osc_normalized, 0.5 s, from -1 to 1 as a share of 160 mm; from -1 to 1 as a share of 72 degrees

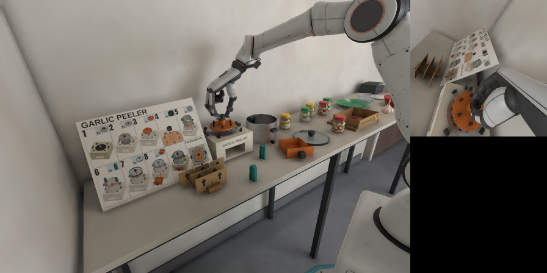R 709 -61 176, 0 0 -100, 65 76 0, 20, tips 21 46 176, 34 87 178, 9 88 178, -14 57 92, -30 56 83. Base. Camera 172 574 463, 65 -63 -42, -72 -69 -8

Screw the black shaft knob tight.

[0.001, 0.009, 0.003, 0.004, 0.005, -0.462, 0.94, 0.003, 0.019, -0.005, -0.001, -0.018, -0.004, -0.003, -0.010, -0.005, -0.002, 0.005, -0.039, -0.001, 0.012, -0.031, 0.000, 0.000, 0.000]
